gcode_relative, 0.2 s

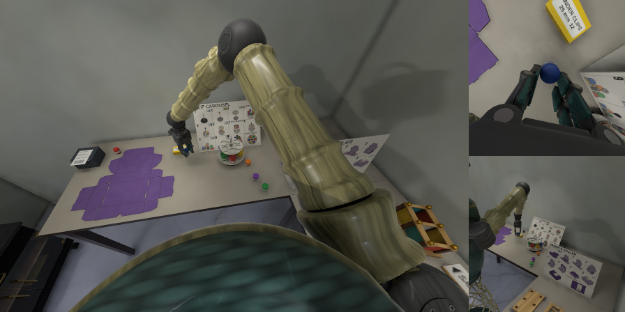R 789 139 101, 0 0 -100, 59 -80 0, 33. Base. Camera 126 -14 780, 64 -13 -76, -19 -98 0

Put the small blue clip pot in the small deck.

G91 G1 X1.0 Y-33.8 Z30.6 A-0.4 B0.0 C-4.7 S29.3
